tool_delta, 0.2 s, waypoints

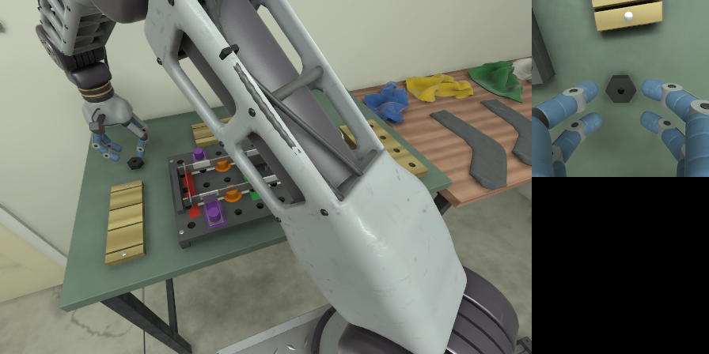R -348 422 486, 0 100 0, -97 0 -22, 40, tips 18 -28 146, 18 28 147, -18 28 146, -18 -28 146. Camera 461, 0 73 68, 100 0 0

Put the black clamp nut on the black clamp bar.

R499499509500500501499t500501500i500500500m500499500r500501500
